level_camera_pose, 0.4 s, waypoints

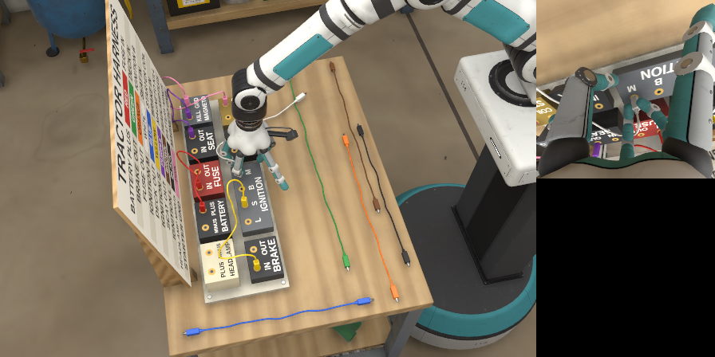R -101 1111 774, -8 100 -5, -86 -9 -51, 43, tips 0 -30 146, 109 -35 133, 11 27 144, -12 26 144, -113 -37 129. Base. Camera 1171, -4 84 55, 100 5 0
R475778443492600495414491449043t500500500i500500500m500500500r500500500l500500500 B500500500

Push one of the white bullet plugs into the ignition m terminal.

R476778444492600496414491449060t500493500i504499496m500511498r502509497
